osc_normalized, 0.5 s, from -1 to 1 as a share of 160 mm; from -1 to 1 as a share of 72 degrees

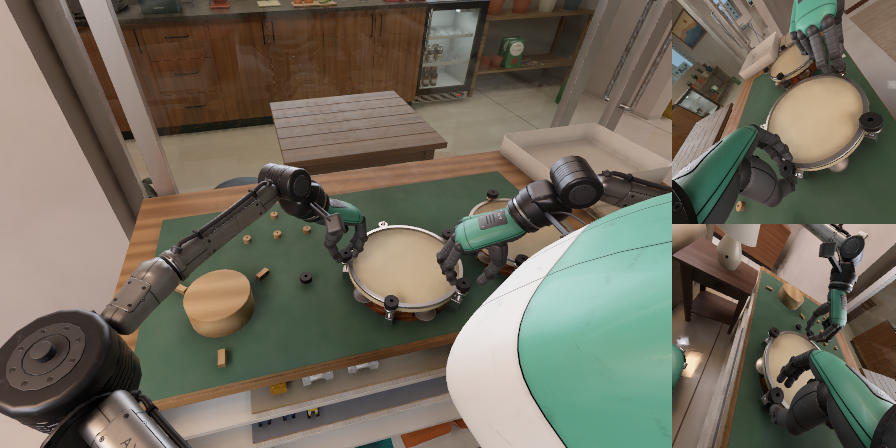R 473 -94 99, -1 -1 -100, 39 92 -2, 32, tips 15 24 124, 23 70 125, 6 71 125, -10 39 63, -21 39 58. L 596 96 83, -1 1 -100, -42 91 1, 17, tips 17 -32 123, 24 -64 125, 6 -64 124, -10 -40 60, -21 -39 53. Base. Camera 112 214 569, 75 -16 -64, -21 -98 -1

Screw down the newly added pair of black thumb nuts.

[0.011, 0.002, 0.009, 0.011, 0.006, 0.802, 0.33, 0.000, 0.000, 0.000, 0.000, 0.000, 0.000, 0.000, 0.000, 0.000, 0.000, 0.002, 0.008, 0.000, 0.000, 0.000, 0.015, 0.013, -0.008, -0.012, 0.000, -0.797, 0.96, -0.009, -0.001, 0.001, 0.000, 0.000, 0.000, 0.000, 0.000, 0.000, -0.006, -0.010, -0.022, -0.002, -0.006, -0.009, 0.000, 0.000, 0.000]
